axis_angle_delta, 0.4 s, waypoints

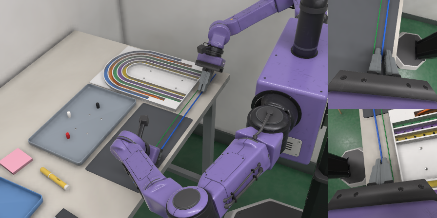R 391 -154 818, 4 64 -76, 100 -6 0, 3. L 403 211 822, -2 -64 -76, -100 4 0, 12. Base. Camera -55 992 1816, 35 -66 -67, -90 -44 -4

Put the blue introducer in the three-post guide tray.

right position: 0.1 0.1 -0.1; rotation: 0.26 0.72 -0.64 0.1; gripper: 0.3
left position: 0.0 0.0 -0.3; rotation: -0.19 0.38 -0.90 0.1
base: 0.0 0.0 0.0
